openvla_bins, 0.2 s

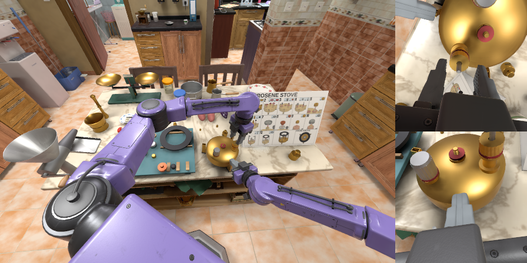R 166 147 680, -28 -27 92, 94 -25 21, 0. L 184 32 679, 0 65 76, -48 -66 58, 40. Base. Head 31 49. Camera 702, 0 -66 -75

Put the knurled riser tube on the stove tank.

128 128 128 128 128 128 0 96 129 126 127 98 93 108 128 128 128 128 128
